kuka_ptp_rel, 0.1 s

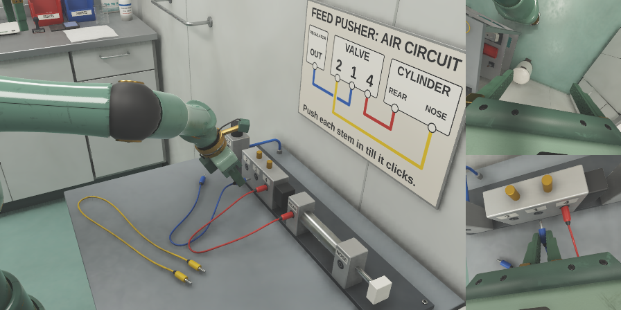R joints 90 38 -116 79 -136 54 59, 618 -288 72, 49 -10 -87, -20 -98 0, 12. L joints 111 75 -79 119 164 -144 104, 351 358 365, 0 0 -100, 0 100 0, 110. Torso joints 397. Base. Camera 62 -979 680, 53 67 -52, 79 -62 0

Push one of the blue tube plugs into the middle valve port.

R: PTP_REL {A1 -0.19, A2 -0.38, A3 0.24, A4 -1.22, A5 0.85, A6 -0.34, A7 -0.98}
R: GRIP(0.0)
